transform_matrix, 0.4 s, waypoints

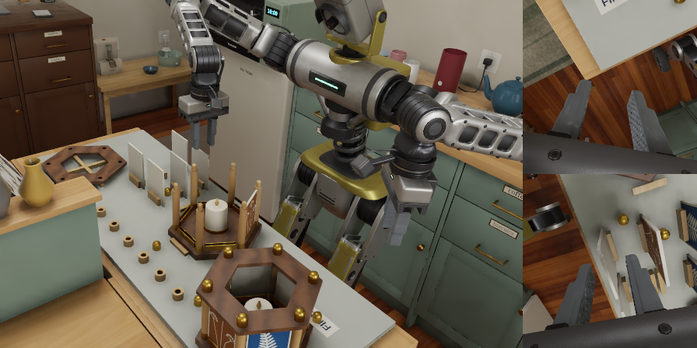R 368 -145 156, 0 0 -100, 100 -9 0, 32. L 366 396 232, 0 -1 -100, -65 -76 0, 38. Base. Camera 1009 726 735, -60 -61 -52, -75 66 8
right matrix: 0.088 0.996 0.000 0.368 0.996 -0.088 0.004 -0.145 0.004 0.000 -1.000 0.156; gripper: 0.032
left matrix: 0.762 -0.647 0.002 0.366 -0.647 -0.762 -0.006 0.396 0.005 0.003 -1.000 0.232; gripper: 0.038
base: 0.000 0.000 0.000

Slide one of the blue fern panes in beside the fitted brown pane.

right matrix: 0.003 1.000 0.000 0.359 1.000 -0.003 0.005 -0.168 0.005 0.000 -1.000 0.142
left matrix: 0.762 -0.647 0.008 0.366 -0.647 -0.762 -0.009 0.397 0.012 0.002 -1.000 0.231
